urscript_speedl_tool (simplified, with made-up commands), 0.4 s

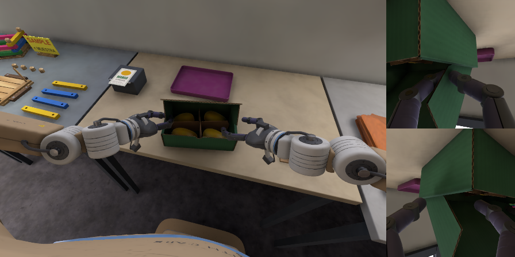R 138 433 344, -42 52 74, -87 0 -50, 68, tips 0 -43 146, 0 42 147. L -88 431 380, 50 48 72, -82 1 57, 0, tips 0 5 144, 0 -9 147. Base. Head 13 52. Camera 526, 0 80 61, 100 0 0

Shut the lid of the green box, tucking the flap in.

right: speedl(in_tool([-0.025, -0.059, -0.109, -0.44, 0.29, -0.20]), a=5)
right: rq_move(117)
right: set_thumb([0.000, 0.000, 0.000])
right: set_index([0.000, 0.000, 0.000])
left: speedl(in_tool([0.000, -0.001, 0.000, 0.00, 0.00, 0.00]), a=5)
left: rq_move(255)
left: set_thumb([0.000, 0.003, 0.003])
left: set_index([0.000, 0.003, -0.003])
set_base([0.000, 0.000, 0.000])
set_head([0.00, 0.00])
